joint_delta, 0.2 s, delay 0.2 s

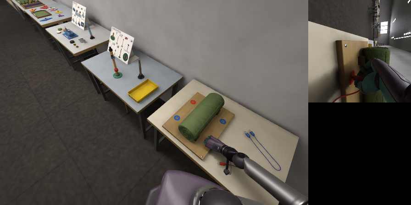R joints 82 94 50 113 -27 7 -149, 461 -43 50, 70 2 -71, -3 100 0, 3, tips 16 36 124, 16 62 125, 7 45 63, -10 43 56, -22 42 51. Torso joints 796. Base. Camera 11 179 895, 58 22 -79, 36 -93 0

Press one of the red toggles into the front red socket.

R499509497490497502497497t504532484i506467483m500500500r500500500l500500500 B500500500
